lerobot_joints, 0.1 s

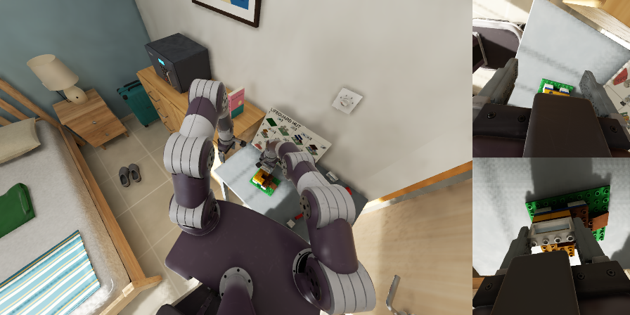R joints -30 67 36 33 0 44 43, 496 66 91, -1 0 -100, -23 -97 0, 63. L joints 15 29 39 91 0 21 70, 422 285 203, 1 0 -100, 100 -9 1, 94. Torso joints 814. Base. Camera 6 32 936, 48 23 -85, 43 -90 0
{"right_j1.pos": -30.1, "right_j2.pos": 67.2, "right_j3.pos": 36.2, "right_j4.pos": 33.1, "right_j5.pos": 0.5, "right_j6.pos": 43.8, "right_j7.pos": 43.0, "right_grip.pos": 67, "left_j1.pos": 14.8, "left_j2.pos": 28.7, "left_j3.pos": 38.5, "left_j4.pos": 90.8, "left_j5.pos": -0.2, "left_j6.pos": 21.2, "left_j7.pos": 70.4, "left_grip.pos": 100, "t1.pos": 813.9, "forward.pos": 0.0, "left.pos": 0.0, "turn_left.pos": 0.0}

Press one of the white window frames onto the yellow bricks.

{"right_j1.pos": -30.0, "right_j2.pos": 67.8, "right_j3.pos": 35.8, "right_j4.pos": 32.8, "right_j5.pos": 0.7, "right_j6.pos": 44.1, "right_j7.pos": 42.7, "right_grip.pos": 56, "left_j1.pos": 14.8, "left_j2.pos": 28.6, "left_j3.pos": 38.5, "left_j4.pos": 90.9, "left_j5.pos": -0.2, "left_j6.pos": 21.2, "left_j7.pos": 70.4, "left_grip.pos": 100, "t1.pos": 813.9, "forward.pos": -0.1, "left.pos": 0.0, "turn_left.pos": 0.0}
